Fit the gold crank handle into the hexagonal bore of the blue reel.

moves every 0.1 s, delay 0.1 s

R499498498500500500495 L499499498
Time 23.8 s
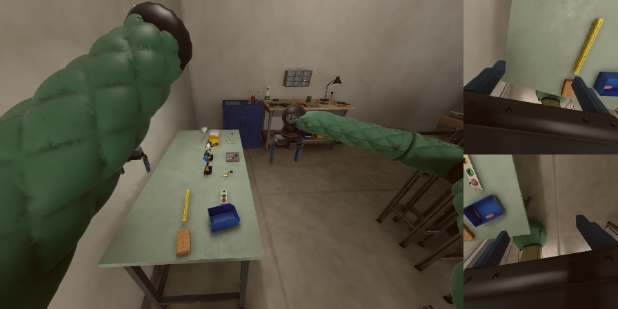C532 R560603399500600500599500512110e660562323 L381620403500600500599500512110e464493338

R495499504
R488501513501502500485
R479503523502503499500
R472505533502504499490
R468507538502504500500
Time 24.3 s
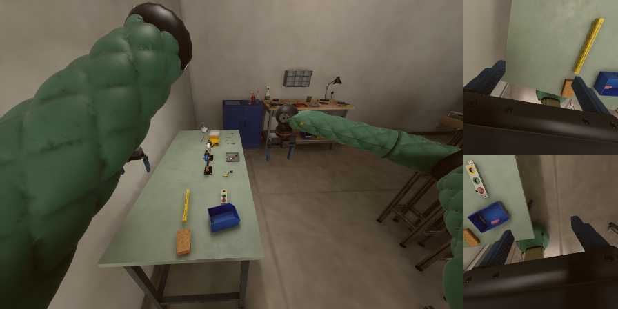C532 R553604407501600501600499509086e655562328 L381619403500600500599500512110e463493338

R468509539502504500490
R469509539503505499500
R469509538503505499490e459504531
R468509538503505500500
R468510538503504500490
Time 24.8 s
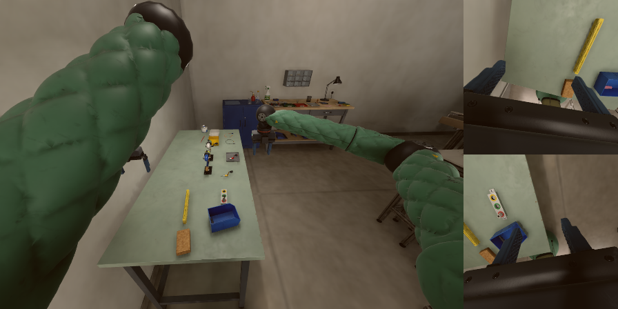C532 R537610428502600504600498500065e637565344 L381619402500600500599500512110e464492337

R468512538503504500500
R469513538503505500490 L499499499
R469513539503505500500
R469514539503504500490
R469514538504504500500
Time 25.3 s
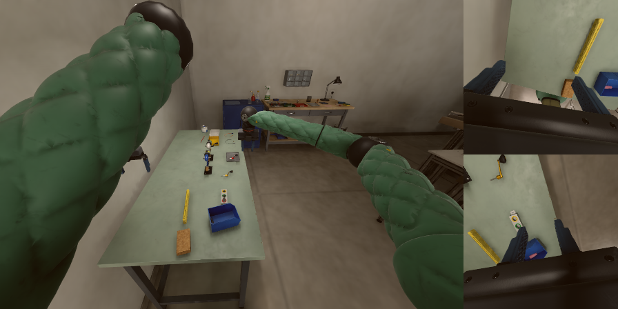C532 R521618450502600507600499491036e615567357 L381619402500600500599500512110e465492337

R469515537504505500492
R469515537503505500500
R470517538503505500500
R471519537504504500500
R471521536504504500500
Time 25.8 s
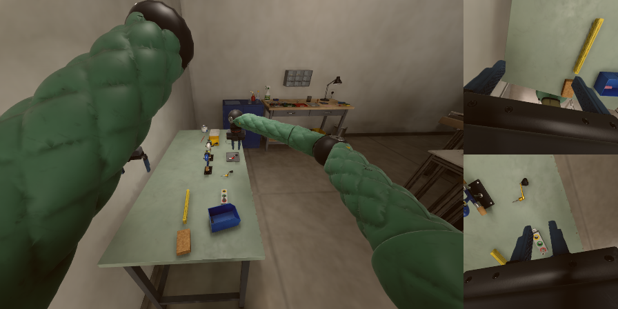C532 R505628471503599511598499483027e589570366 L382619402500600500599500512110e465492336

R475522532503504500500
R478523528503504500500
R484522520503504500500
R491518511
R497511505502501500500
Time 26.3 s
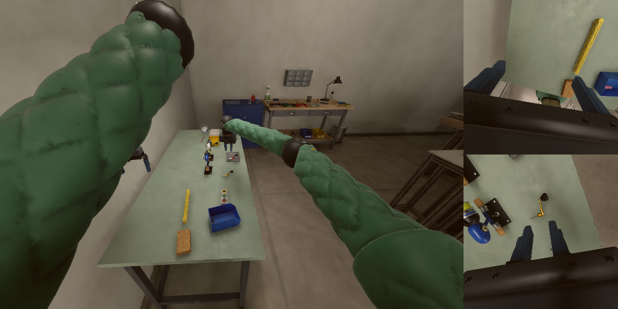C532 R495641486504599514597500476027e562574369 L382620402500600500599500512110e466492336

R500503500
hold
hold
hold
R499500498 L500501499
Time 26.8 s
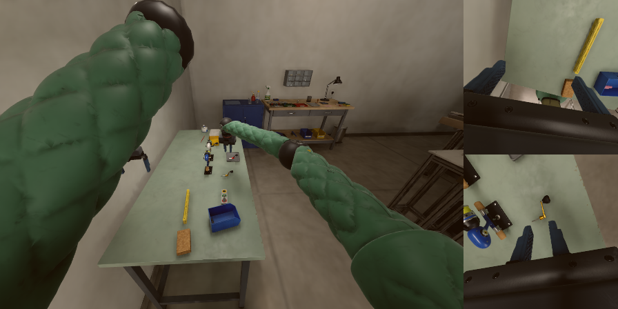C532 R494643488504599515597500475027e558576370 L382619402500600500599500512110e466492336

R499504498e472510499 L500505499e494517508
R500510498e473516499 L499511499e494524507
R500516498e473522499 L499517499e495531507
R500520498e473525499 L500521499e495534508
R500525498e472527498 L500525499e494535509
